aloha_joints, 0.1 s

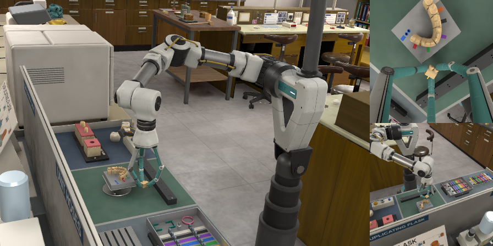R joints 107 14 -114 72 -71 74 26, 596 31 37, 0 0 -100, -89 -45 0, 22, tips 0 -16 198, 17 9 199, -16 9 199. Torso joints 313. Base. Camera 925 1221 784, -33 -86 -39, -94 33 8
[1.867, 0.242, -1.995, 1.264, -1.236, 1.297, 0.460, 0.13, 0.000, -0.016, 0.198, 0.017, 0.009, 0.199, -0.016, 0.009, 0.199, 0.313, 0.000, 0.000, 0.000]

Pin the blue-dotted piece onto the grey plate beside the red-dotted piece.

[1.914, 0.287, -2.026, 1.372, -1.222, 1.269, 0.904, 0.04, 0.000, -0.014, 0.197, 0.006, 0.006, 0.196, -0.004, 0.007, 0.196, 0.313, 0.000, 0.000, 0.000]
